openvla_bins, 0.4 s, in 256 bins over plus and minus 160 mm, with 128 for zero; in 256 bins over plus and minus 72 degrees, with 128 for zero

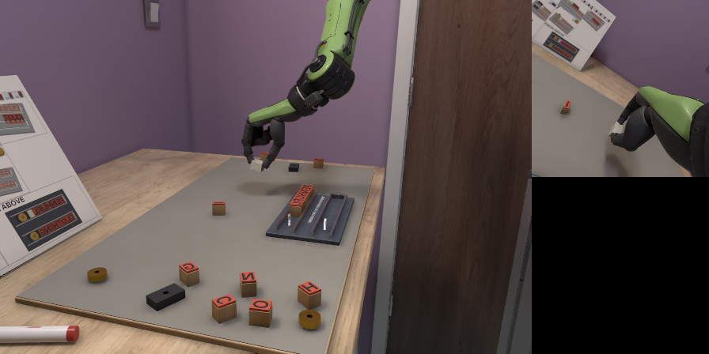R -15 -36 904, -18 92 35, -91 -30 30, 9, tips 15 30 124, 15 63 125, 7 45 63, -10 43 56. Base. Camera 320, 0 -96 -29

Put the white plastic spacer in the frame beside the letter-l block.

184 142 110 120 140 124 0 128 128 128 128 128 128 128 128 128 128 128 128 128 128 128
